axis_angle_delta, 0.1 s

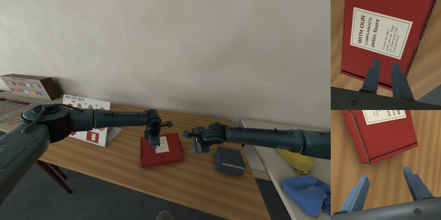R 517 -134 927, 49 26 -83, 85 7 52, 60. L 532 56 909, 21 3 -98, -96 -17 -21, 21. Base. Camera 119 -1 1385, 85 0 -53, -1 -100 0

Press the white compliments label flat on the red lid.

right position: 0.0 0.0 0.0
left position: -2.3 4.5 1.5; rotation: 0.42 0.89 -0.18 0.1; gripper: 5.6
base: 0.0 0.0 0.0
